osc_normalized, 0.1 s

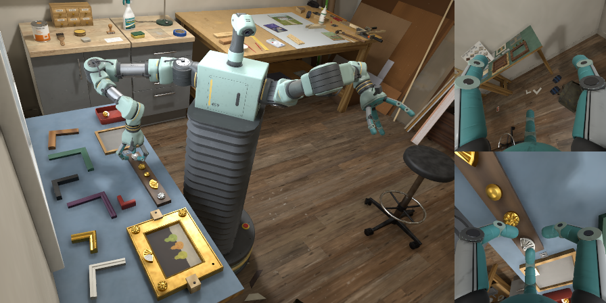R 312 -333 64, 4 -3 -100, -13 -99 2, 42, tips 0 -30 132, 25 14 132, -25 14 133. L 199 621 440, 61 64 -47, 72 -70 -3, 142, tips 0 82 147, 71 -41 147, -71 -41 147. Base. Camera 1356 246 1053, -78 -13 -62, -25 96 12

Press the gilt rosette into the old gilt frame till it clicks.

[-0.008, 0.047, -0.011, -0.001, 0.013, -0.029, 0.40, 0.000, 0.000, 0.000, 0.000, 0.000, 0.000, 0.000, 0.000, 0.000, 0.000, 0.000, 0.000, 0.000, 0.000, 0.000, -1.00, 0.000, 0.000, 0.000, 0.000, 0.000, 0.000, 0.000, 0.000, 0.000, 0.000, 0.000, 0.000]
